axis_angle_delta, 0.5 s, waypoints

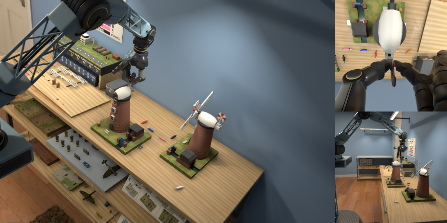R 794 -14 292, 1 12 -99, 2 99 12, 0, tips 0 -13 174, 30 103 173, 0 10 177, -30 99 175. Base. Camera -250 -865 1106, 70 41 -58, 60 -78 18

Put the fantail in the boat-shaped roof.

position: -0.1 0.0 -0.4; rotation: -0.97 -0.09 -0.22 0.1; gripper: 0.0; thumb: 0.0 2.5 -1.3; index: 0.0 0.5 -0.4; middle: 0.0 -4.0 -2.6; ring: 0.0 0.0 0.0
base: 0.0 0.0 0.0
